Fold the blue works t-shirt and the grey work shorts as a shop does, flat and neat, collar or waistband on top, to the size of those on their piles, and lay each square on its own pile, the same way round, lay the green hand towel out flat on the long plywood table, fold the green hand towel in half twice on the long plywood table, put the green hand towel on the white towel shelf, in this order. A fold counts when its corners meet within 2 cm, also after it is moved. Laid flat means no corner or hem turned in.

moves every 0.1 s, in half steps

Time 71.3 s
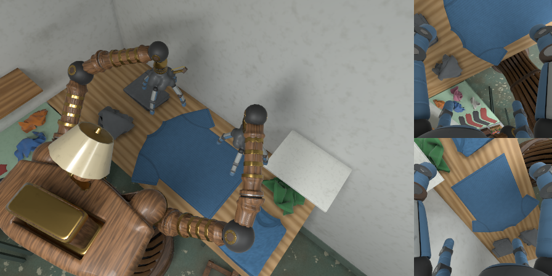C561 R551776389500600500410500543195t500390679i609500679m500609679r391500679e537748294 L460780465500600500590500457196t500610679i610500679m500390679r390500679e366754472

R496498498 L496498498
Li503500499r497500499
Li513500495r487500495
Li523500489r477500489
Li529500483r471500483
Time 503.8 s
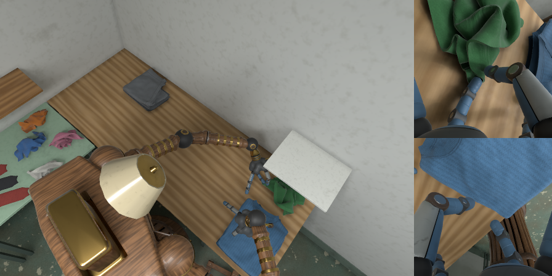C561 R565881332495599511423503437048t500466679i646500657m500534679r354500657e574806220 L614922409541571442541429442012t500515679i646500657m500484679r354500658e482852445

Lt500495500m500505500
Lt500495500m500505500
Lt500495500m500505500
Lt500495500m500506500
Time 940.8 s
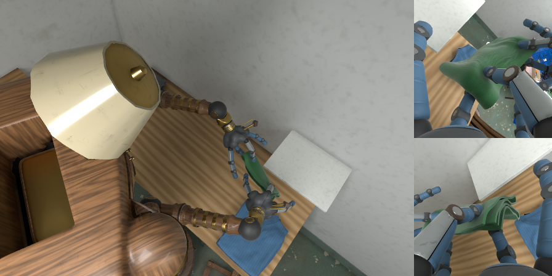C561 R583798354545553572472585455007t500487681i615500677m501514681r385500677e455793326 L565798391560562448547421460006t500514680i615500677m500488681r384500677e427777460

R503498497e508510486 L502498496
R509498500500498500500e515520470 L507498499500498500500
R517498501e526528455 L513496501
R527496503500496500500t500512494m499484492e539528451 L521496503500496500500
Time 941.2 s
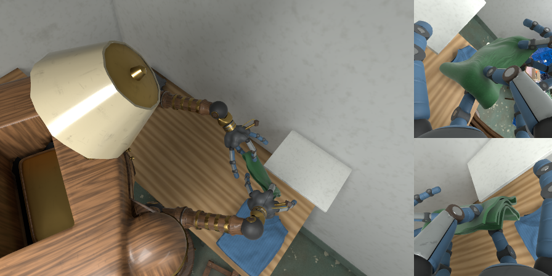C561 R585798355544554572472584454007t500487681i615500677m501514681r385500677e458797321 L567798392560562449547421460006t500514680i615500677m500488681r384500677e428776460

R537494510500494500500t500513493m499482490r499500500e556532442 L529496504500494500500
R547492512502494501500t500515492m499480488e568532436 L536494507501494498500
R549494513503494499500t500516491m499478487e571528442 L538492508501492498500
R545494511501494498500t500518490m499476485e566520448 L536494507500492500500
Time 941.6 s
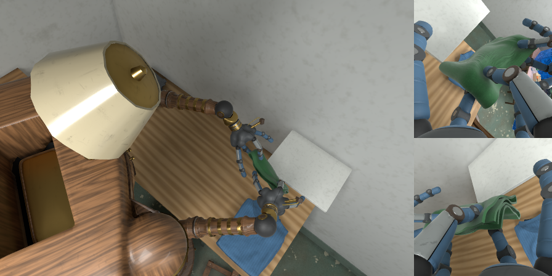C561 R595797358540554574474584453006t500487681i615500677m501513681r384500677e472803308 L575797394562561452549421463006t500514680i615500677m500488681r384500677e434776459

R530494507501496498500t500519489m499474484e547512464 L523496503
R514494502e524504480 L508494501
R506494501t500516490m499477486r501500500e515504485 L501496498501498498500
R502496501t500515492m499479488e515504485 L501496498
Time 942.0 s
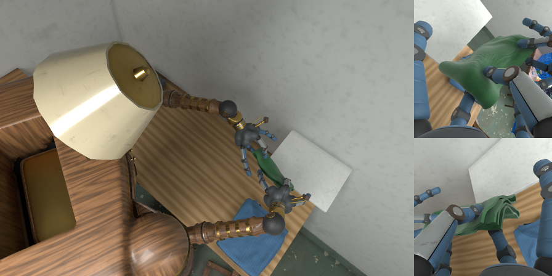C561 R600796360539554574475584452006t500487681i615500677m501513681r384500677e479805301 L579797395563561453550421464006t500514680i615500677m500488681r384500677e437776459

R504498500503498499500t500511494i499500500m499486492r501500500e515504487 L503498499500498500500
R501510498502498501500e513506466 L506498501
R492530492498500504500i501500500e509514421 L509498500500498500500
R490530489497500503500i501500500r499500500e517516387 L508498497
